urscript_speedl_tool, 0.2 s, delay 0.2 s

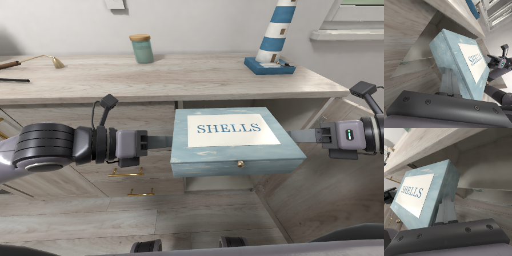R 236 242 225, -63 59 50, 78 45 44, 0. L -56 248 215, 79 44 43, 62 -59 -52, 0. Camera 1041, 0 68 73, 100 0 0

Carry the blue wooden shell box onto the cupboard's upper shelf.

speedl(in_tool([-0.063, 0.046, 0.049, 0.00, 0.00, 0.00]), a=5) # right
rq_move(255) # right
speedl(in_tool([-0.060, -0.053, 0.037, 0.00, 0.00, 0.00]), a=5) # left
rq_move(255) # left
